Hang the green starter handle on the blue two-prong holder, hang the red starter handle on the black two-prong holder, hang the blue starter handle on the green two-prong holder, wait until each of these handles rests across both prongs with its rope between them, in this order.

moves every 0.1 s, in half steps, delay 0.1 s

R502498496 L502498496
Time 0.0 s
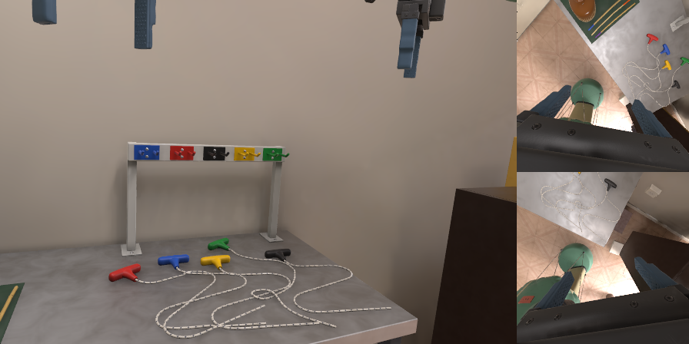C509 R565482413500600500545500589110e686463403 L459487351500600500545500589110e432450228

R496502498501500501500
R487512504503500503500
R472534514503502506500
R455556525505504509496e475522538
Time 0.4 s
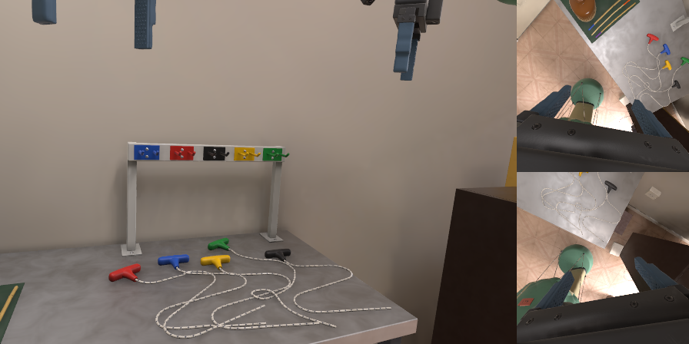C509 R564484414499600501545500589110e685464404 L459487350500600500545500589110e432450228

R440572532508504512500e470526544
R433578536511504515494e467530546
R432582535511504515500e465538551
R432582535509504516500e464538549
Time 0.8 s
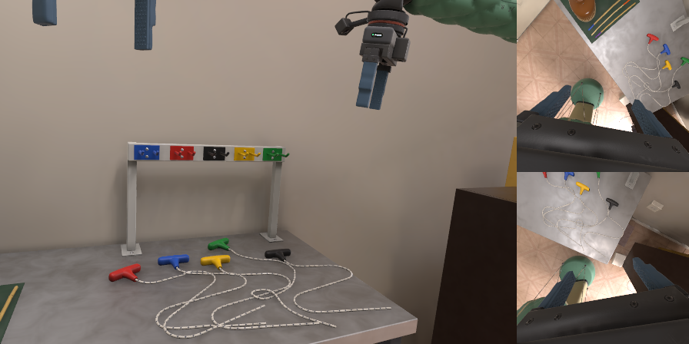C509 R551500422491599506548499588104e681469411 L459487351500600500545500589110e432450228

R432582535509504516500 L502496496
R432580538509504516496
R432584538511504515500
R432582538511504515500
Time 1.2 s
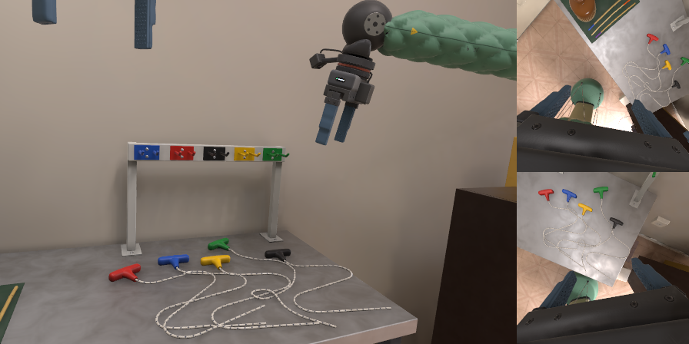C509 R537517430481597512550499586100e674477420 L459487351500600500545500589110e432450228

R430582536512504516500
R429582538510504518496e451562550
R430580536509504516500
R432580538509506516500
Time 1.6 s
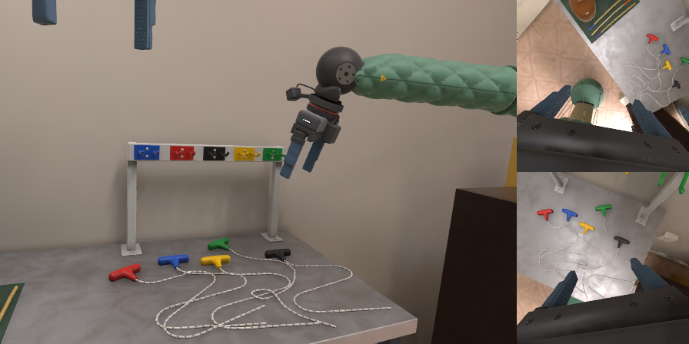C509 R522535438471594519553499585096e665487430 L459487351500600500545500589110e432449228

R439576534509504513500
R450562529508504512500
R459548523508504512500
R459548523508504512496e455670530
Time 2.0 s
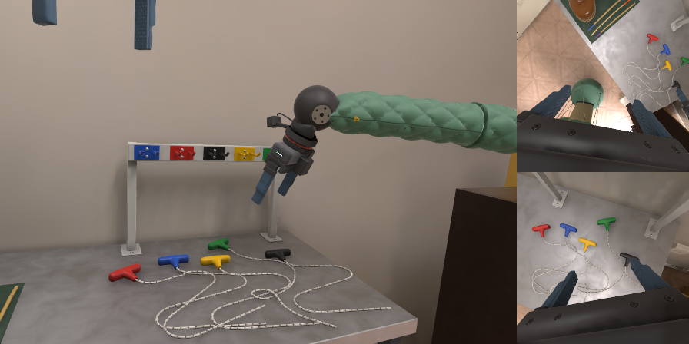C509 R511549445465591524555499583096e656504438 L459487351500600500545500589110e432449228

R449562530508504512500e445698526
R440576541509504513494e438686515
R435578551511504515500e440650506
R439574555511504515500e453616499
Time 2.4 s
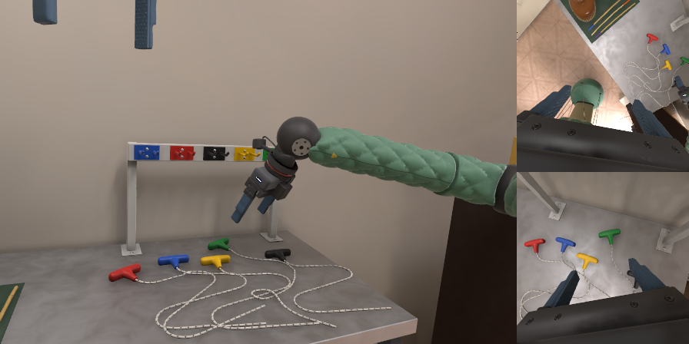C509 R500562452458586530558499582090e647535443 L459487351500600500545500589110e432449228

R447566567511504515500e461596495
R457552571511504515500
R469538561508504512500
R481522542507502507500
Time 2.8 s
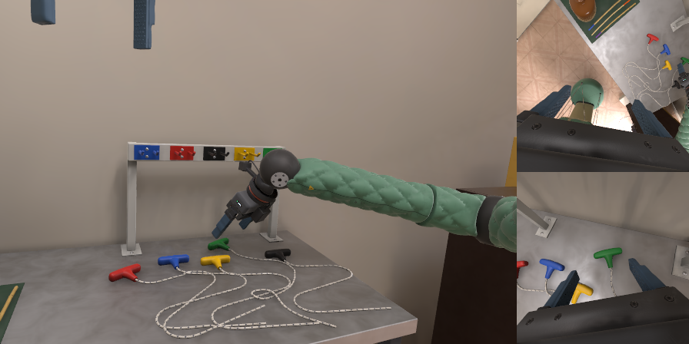C509 R488577467451579537560500580090e640552442 L459487350500600500545500589110e432449228

R493508519
hold
hold
hold
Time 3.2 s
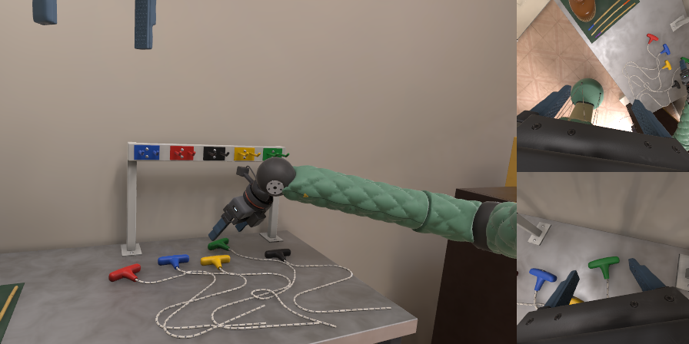C509 R486580471449577539560500580090e639556442 L459487351500600500545500589110e432449228

hold
hold
R503492497
hold
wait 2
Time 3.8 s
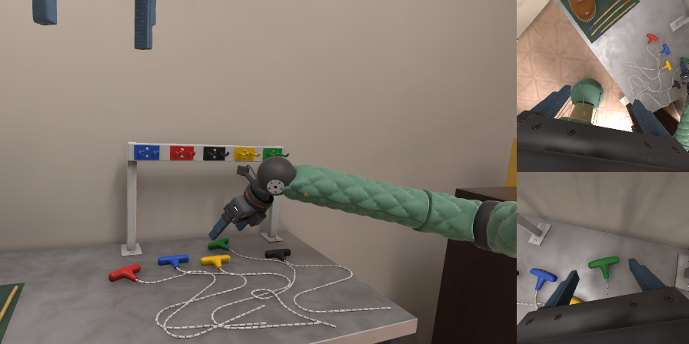C509 R486579471449577539560500580090e639555442 L459487351500600500545500589110e432449228

R499498499500502500497
R493508504
R487520509
R481528515501498501497
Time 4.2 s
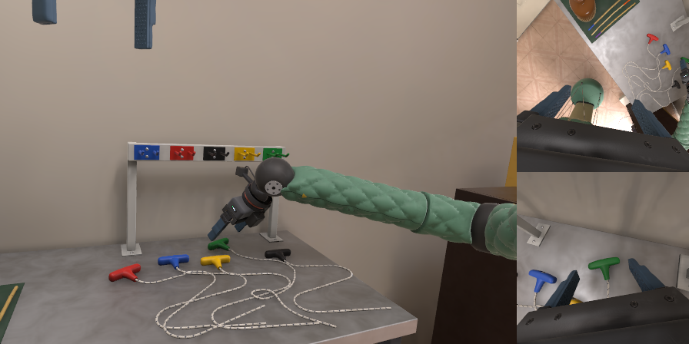C509 R485581471450577539561500579087e638557442 L459487351500600500545500589110e432449228

R478530514500498503497
R482526513
R487520509
R493508504
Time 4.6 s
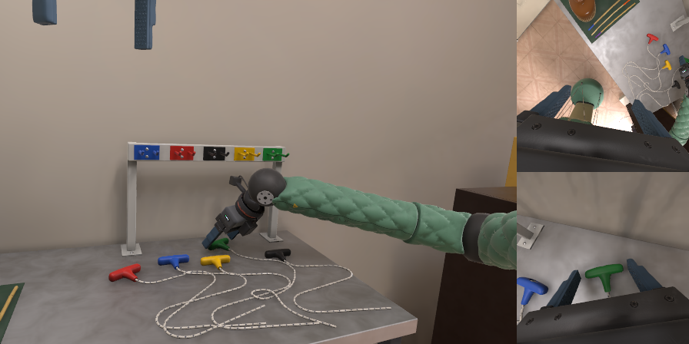C509 R481587474448577538560501580084e634563441 L459487351500600500545500589110e432449228

hold
hold
R501496499500502500460
R501496499500502500460
R501496499500500500460
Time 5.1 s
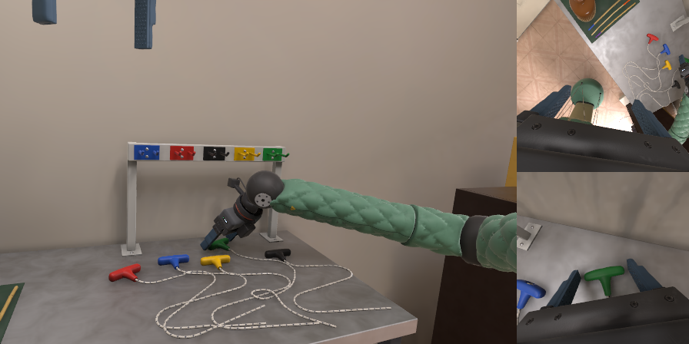C509 R480588475449577539561501579084e633564441 L459487351500600500545500589110e432449228

R501496499500500500460
R501496499500500500490
R501496499501500499490
R501496499503500500490
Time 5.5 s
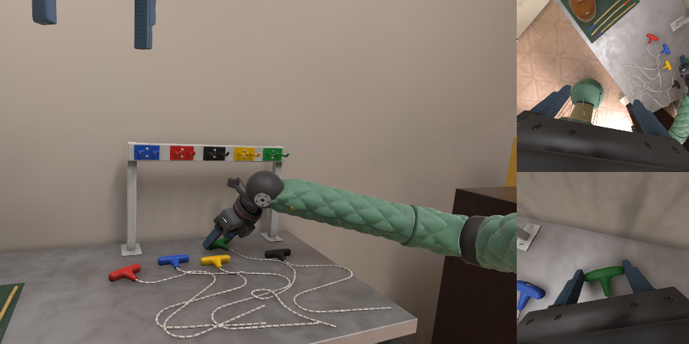C509 R480589475449577539561501579069e633564441 L459487351500600500545500589110e432449228

hold
R502496496500500500500
hold
hold
R501496499
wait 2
R509482489501500501500e500506497
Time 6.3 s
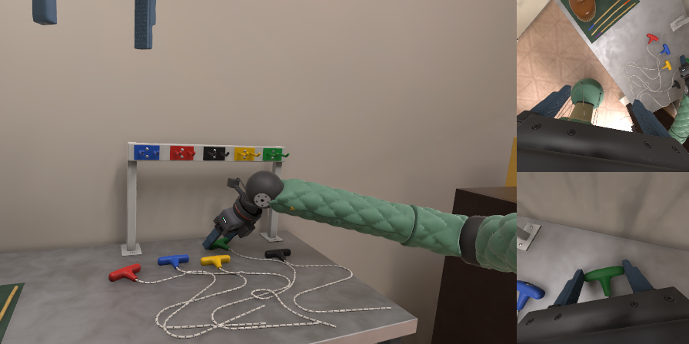C509 R480588475449577539561500579069e633564441 L459487351500600500545500589110e432449228

R520464477503502503500e510492499
R534438463504502504500e525470501
R543422453506502503500e537448505
R548410446507504505500
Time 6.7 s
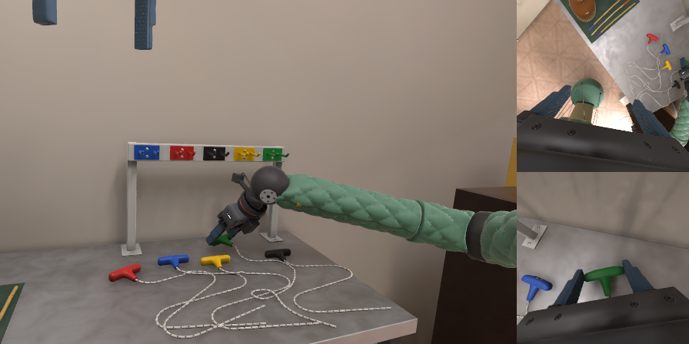C509 R483584472448575540561500579069e637560441 L459487351500600500545500589110e432449228

R548412446507504505500
R540426455504504504500
R533442465503502503500
R530450470503502503500
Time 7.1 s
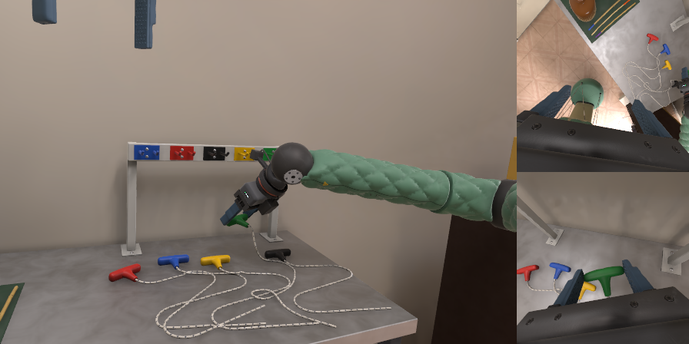C509 R493566461447571546564498577069e647541442 L459486350500600500545500589110e432449228

R530450470504502502500
R527454473504502502500e516360491
R524456473
R524458476503500503500
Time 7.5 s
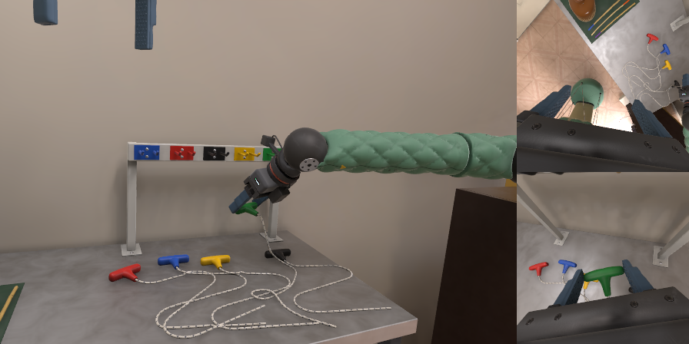C509 R498557456447569548565497576069e653512441 L459487351500600500545500589110e432449228

R522462477
R525450472504502504500
R529430458507504505500
R521410449511508509500
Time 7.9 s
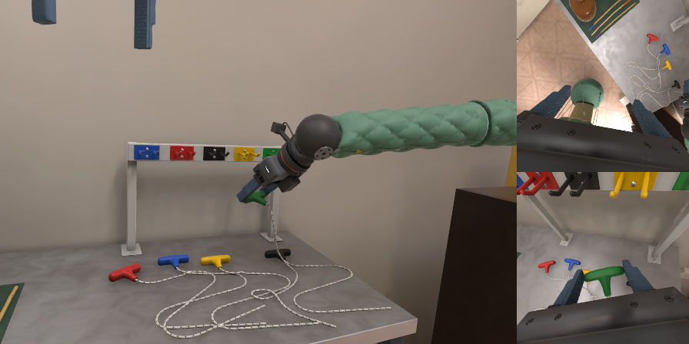C509 R502549451445567550566497575069e657494436 L459487351500600500545500589110e432450228

R498404450515510511500e487514512
R479414459516510512500e463524525
R473438476512508511500e457490518
R469460487511506509500e455442503
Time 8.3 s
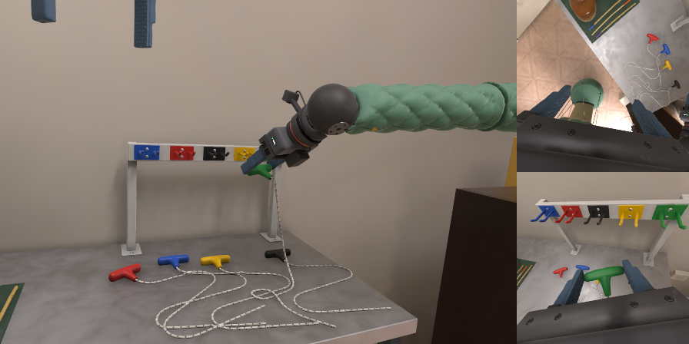C509 R502531441444558559570495571069e656491436 L459486350500600500545500589110e432449228

R467464490509504510500e455430498
R506494497500502500490 L504496496
R506494500503502497490
R501494499501500499490
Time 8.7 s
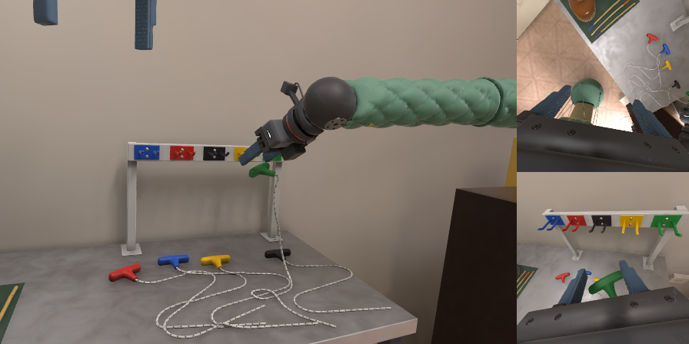C509 R501528441445556562572494569059e654488436 L459487351500600500545500589110e432449228

R501498499499500501490 L499498496
R501498499499500501490
R503498497500500500461
R503496497
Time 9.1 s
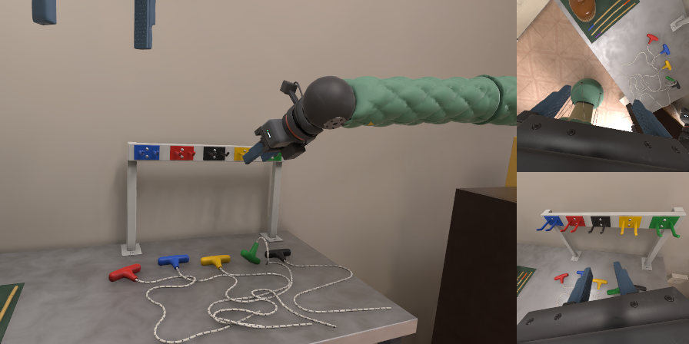C509 R501527441446555563573493568039e654487436 L459487351500600500545500589110e432450228

L502498496
hold
hold
hold
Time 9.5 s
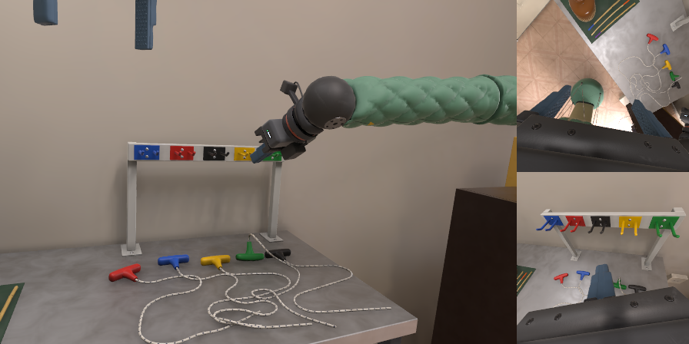C509 R501527441446555563573493568000e653487436 L459487351500600500545500589110e432450228

hold
hold
hold
hold
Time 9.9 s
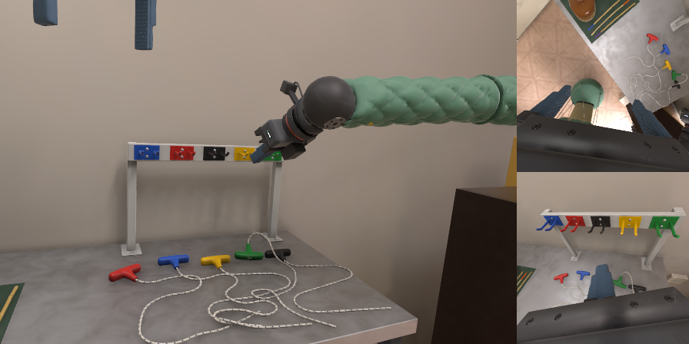C509 R501527441446555563573493568000e653487436 L459487351500600500545500589110e432450228

hold
hold
hold
hold
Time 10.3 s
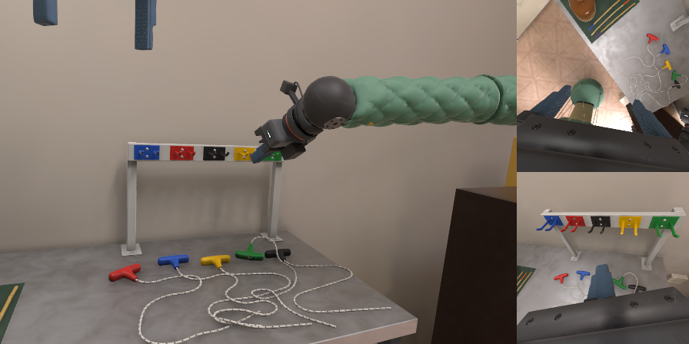C509 R501527441446555563573493568000e653487436 L459487351500600500545500589110e432450228

hold
hold
hold
hold
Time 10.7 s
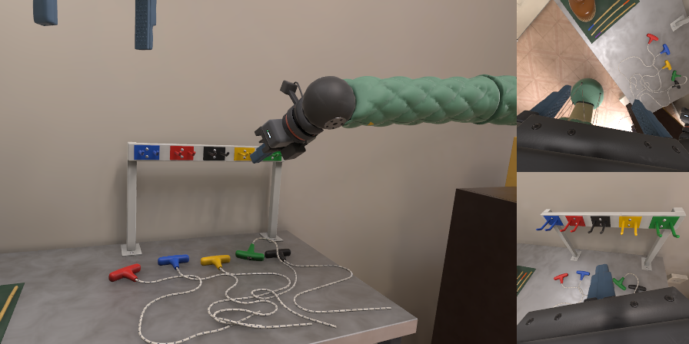C509 R501527441446555563573493568000e653487436 L459487351500600500545500589110e432450228

hold
hold
hold
hold
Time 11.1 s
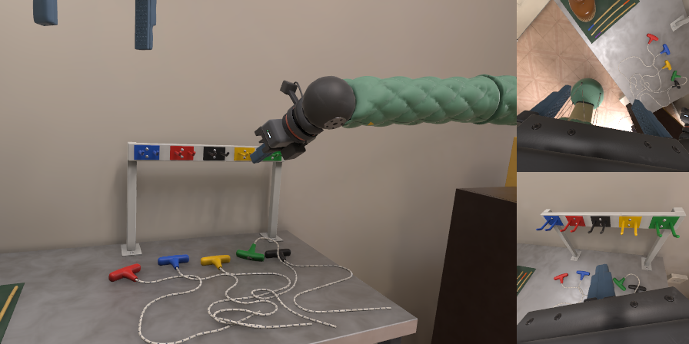C509 R501527441446555563573493568000e653487436 L459487351500600500545500589110e432450228

hold
hold
hold
hold
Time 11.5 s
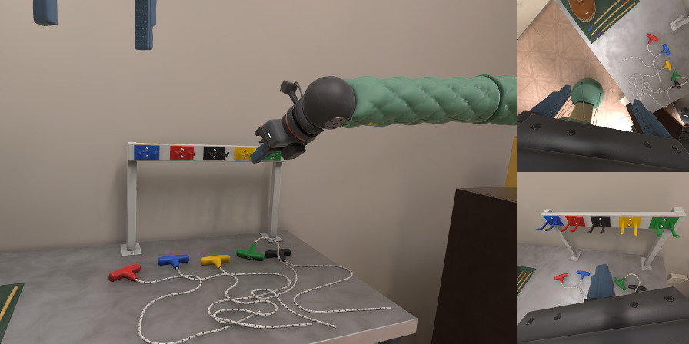C509 R501527441446555563573493568000e653487436 L459487351500600500545500589110e432450228

hold
hold
hold
hold
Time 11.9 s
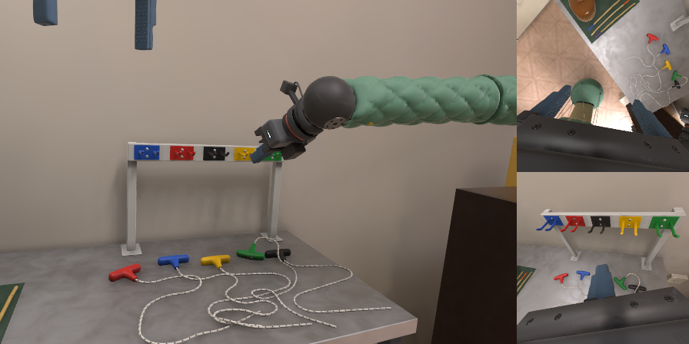C509 R501527441446555563573493568000e653487436 L459487351500600500545500589110e432450228

hold
hold
hold
hold
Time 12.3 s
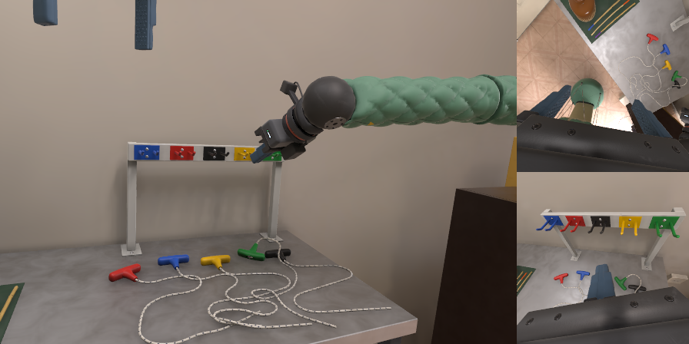C509 R501527441446555563573493568000e653487436 L459487351500600500545500589110e432450228

hold
hold
hold
hold
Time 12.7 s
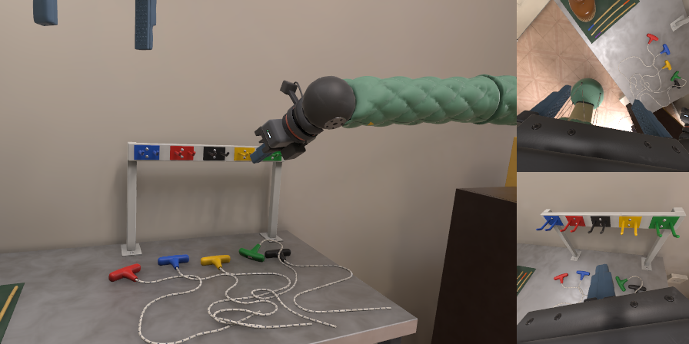C509 R501527441446555563573493568000e653487436 L459487351500600500545500589110e432450228

hold
hold
hold
hold
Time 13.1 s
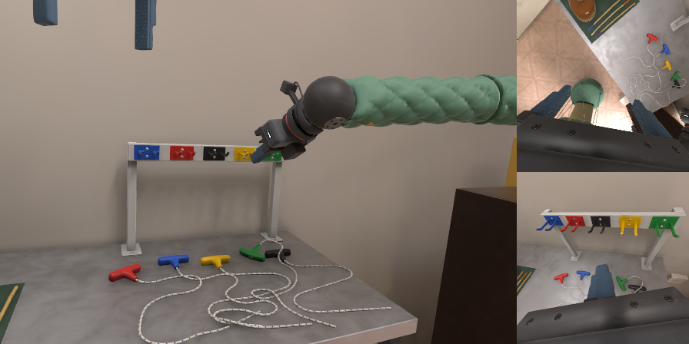C509 R501527441446555563573493568000e653487436 L459487351500600500545500589110e432450228

hold
hold
hold
hold
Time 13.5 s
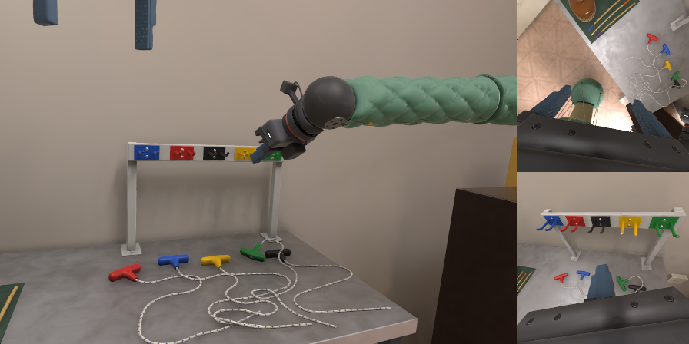C509 R501527441446555563573493568000e653487436 L459487351500600500545500589110e432450228

hold
hold
hold
hold
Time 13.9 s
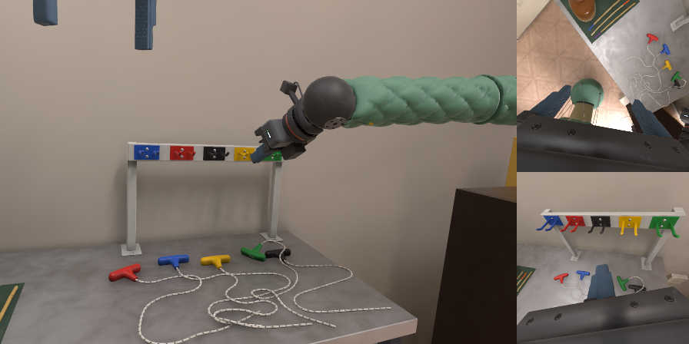C509 R501527441446555563573493568000e653487436 L459487351500600500545500589110e432450228

hold
hold
hold
hold
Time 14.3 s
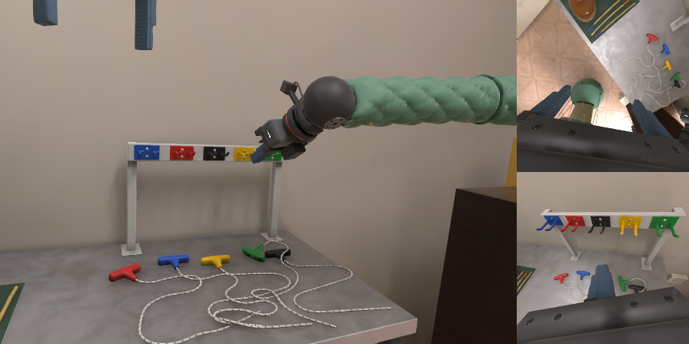C509 R501527441446555563573493568000e653487436 L459487351500600500545500589110e432450228

hold
hold
hold
hold
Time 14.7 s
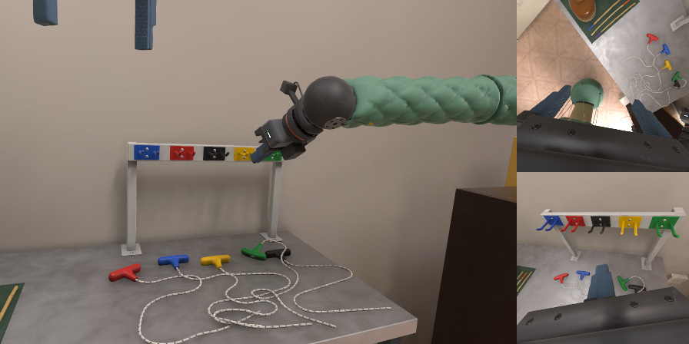C509 R501527441446555563573493568000e653487436 L459487351500600500545500589110e432450228

hold
hold
hold
hold
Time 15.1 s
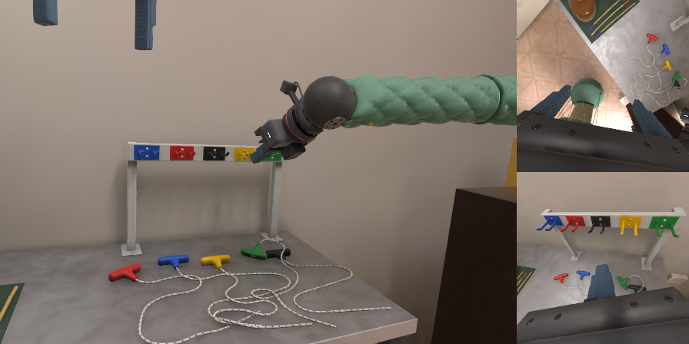C509 R501527441446555563573493568000e653487436 L459487351500600500545500589110e432450228

hold
hold
hold
hold
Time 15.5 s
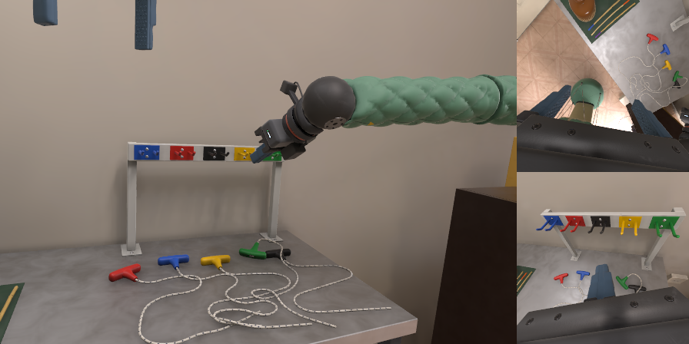C509 R501527441446555563573493568000e653487436 L459487351500600500545500589110e432450228

hold
hold
hold
hold
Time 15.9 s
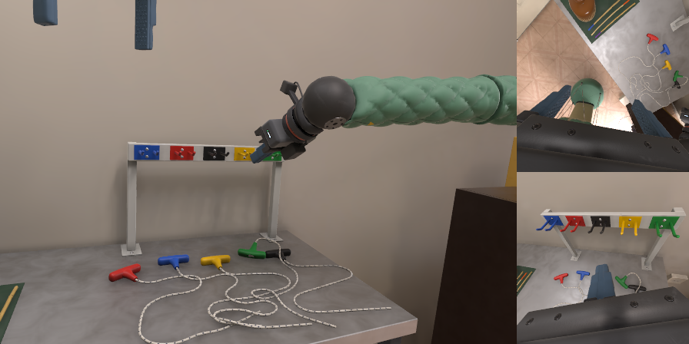C509 R501527441446555563573493568000e653487436 L459487351500600500545500589110e432450228

hold
hold
hold
hold
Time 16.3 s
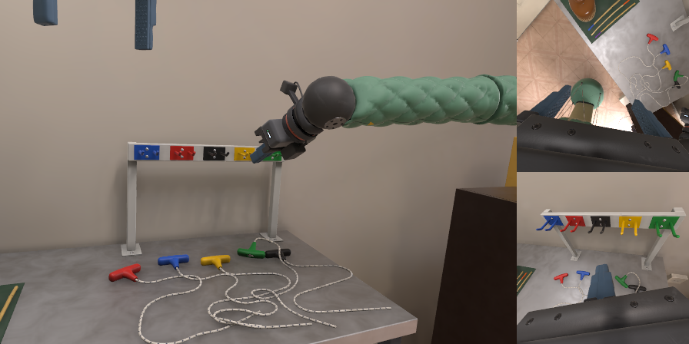C509 R501527441446555563573493568000e653487436 L459487351500600500545500589110e432450228

hold
hold
hold
hold
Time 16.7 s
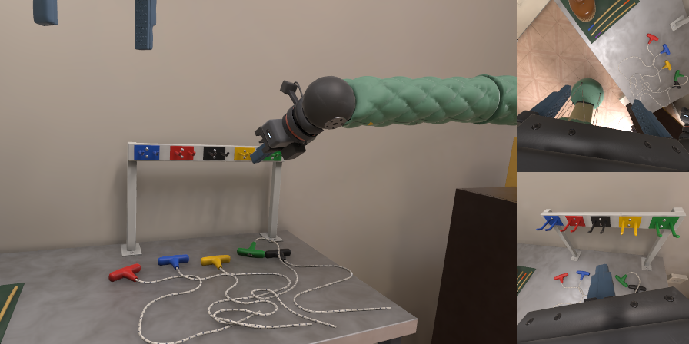C509 R501527441446555563573493568000e653487436 L459487351500600500545500589110e432450228

hold
hold
hold
hold
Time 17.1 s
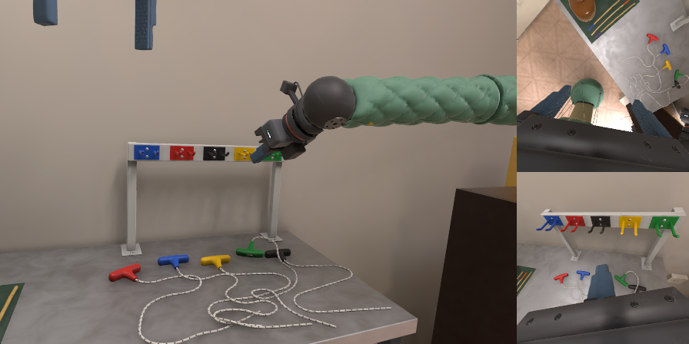C509 R501527441446555563573493568000e653487436 L459487351500600500545500589110e432450228

hold
hold
hold
hold
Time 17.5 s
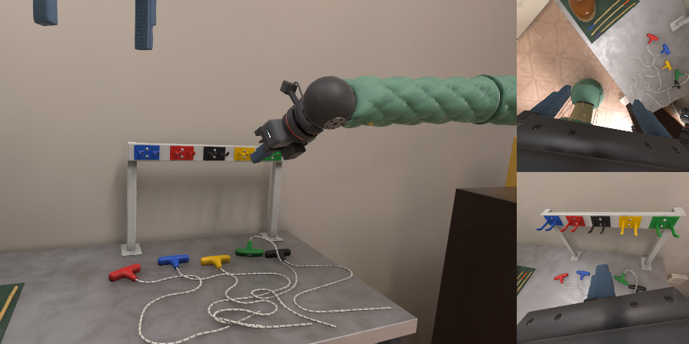C509 R501527441446555563573493568000e653487436 L459487351500600500545500589110e432450228

hold
hold
hold
hold
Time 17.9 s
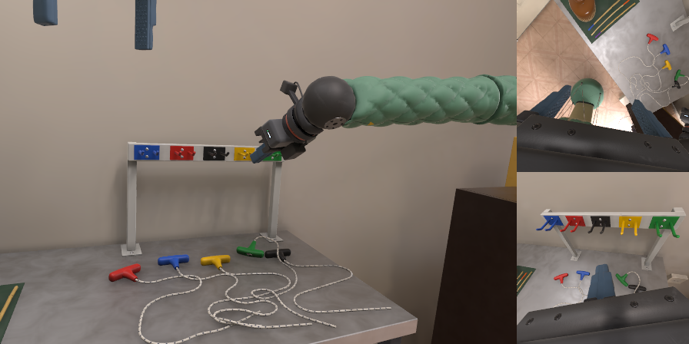C509 R501527441446555563573493568000e653487436 L459487351500600500545500589110e432450228

hold
hold
hold
hold
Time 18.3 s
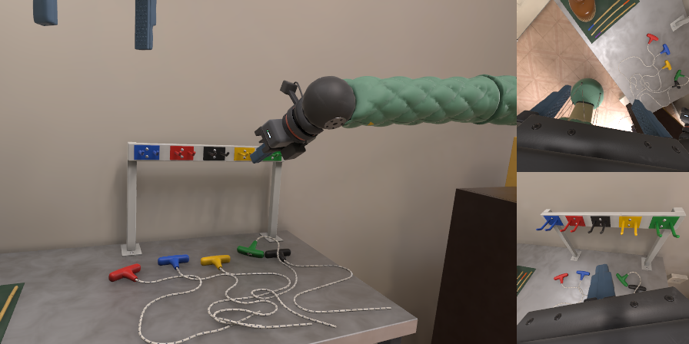C509 R501527441446555563573493568000e653487436 L459487351500600500545500589110e432450228

hold
hold
hold
hold
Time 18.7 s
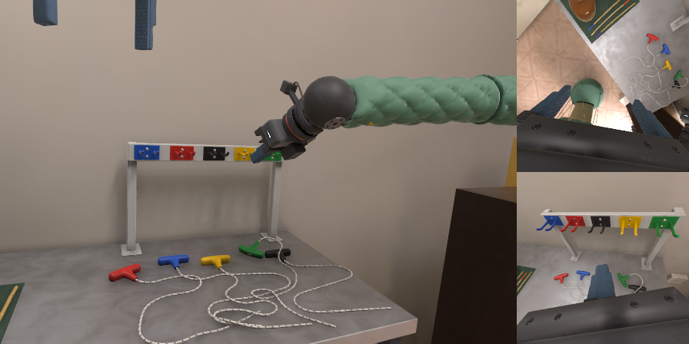C509 R501527441446555563573493568000e653487436 L459487351500600500545500589110e432450228

hold
hold
hold
hold
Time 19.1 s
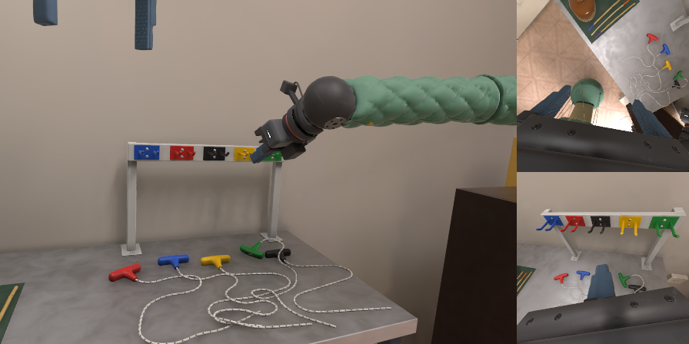C509 R501527441446555563573493568000e653487436 L459487351500600500545500589110e432450228

hold
hold
hold
hold
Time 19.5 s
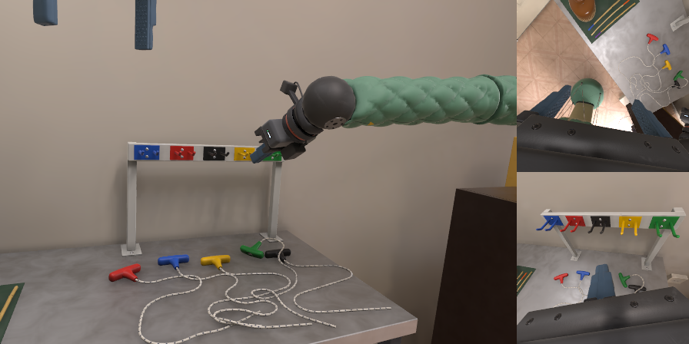C509 R501527441446555563573493568000e653487436 L459487351500600500545500589110e432450228

hold
hold
hold
hold
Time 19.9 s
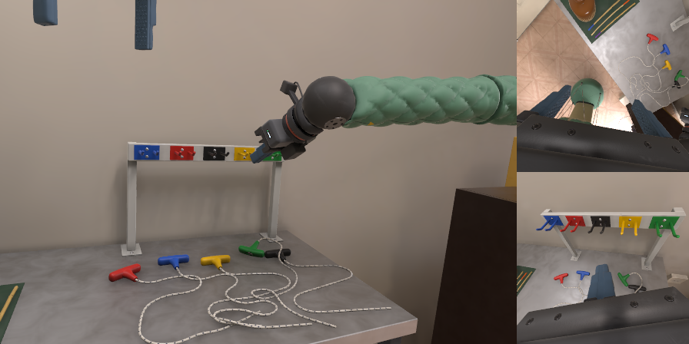C509 R501527441446555563573493568000e653487436 L459487351500600500545500589110e432450228

hold
hold
hold
hold
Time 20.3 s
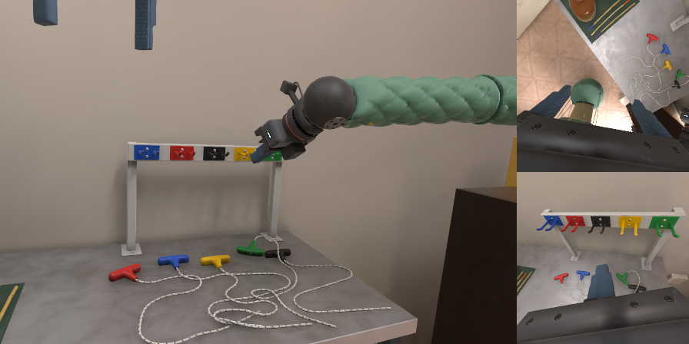C509 R501527441446555563573493568000e653487436 L459487351500600500545500589110e432450228

hold
hold
hold
hold
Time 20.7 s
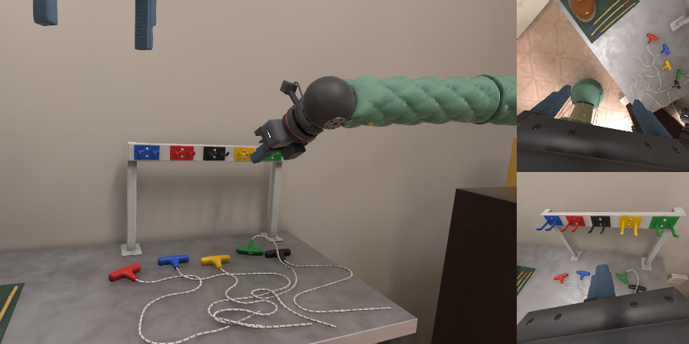C509 R501527441446555563573493568000e653487436 L459487351500600500545500589110e432450228

hold
hold
hold
hold
